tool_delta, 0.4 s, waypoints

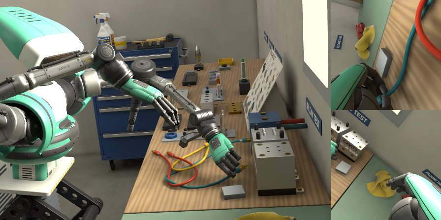R -76 394 1209, 0 100 0, 99 0 -11, 96, tips 15 -12 123, 21 106 124, 4 106 125, -13 107 122, -28 104 102. L 159 663 1449, 58 81 -6, 11 0 99, 0, tips 18 -36 107, 18 -56 109, 7 -45 62, -10 -43 55, -22 -42 50. Base. Camera 1537, -3 28 96, 99 10 0

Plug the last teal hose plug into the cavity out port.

R500500500 L511500515t500494496i501506495m500501503r500501502l501501500 B500500500
